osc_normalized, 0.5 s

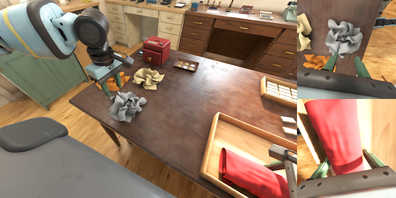R 378 -281 22, 0 1 -100, 100 -9 0, 96. L 441 286 118, -1 0 -100, -99 13 1, 50. Base. Head 25 50. Camera 220 32 423, 58 27 -77, 42 -91 0

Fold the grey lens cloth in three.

[0.002, 0.009, 0.267, 0.000, 0.000, 0.000, -0.74, 0.000, 0.000, 0.000, 0.000, 0.000, 0.000, 0.09, 0.000, 0.000, 0.000, 0.000, 0.000]
